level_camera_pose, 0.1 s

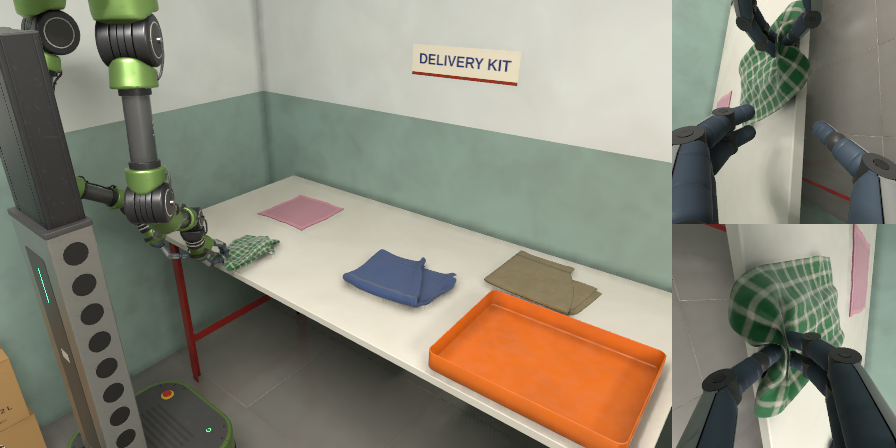R -415 865 1575, 39 64 67, 42 -77 48, 0, tips 0 -10 147, 12 8 147, -12 8 148. L -542 850 1627, 86 48 14, -39 81 -44, 56, tips 0 37 146, 12 -37 147, -12 -36 147. Base. Camera 1704, -1 43 90, 100 2 0
R396716644539564567542423548000t500500500i500500500m500500500 L365712657586548514461581456056t500500500i500500500m500500500 B500500500

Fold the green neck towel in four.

R397711644536563569543423548000t500531481i500477487m500476487 L366711658589546504461580455056t500500499i500500499
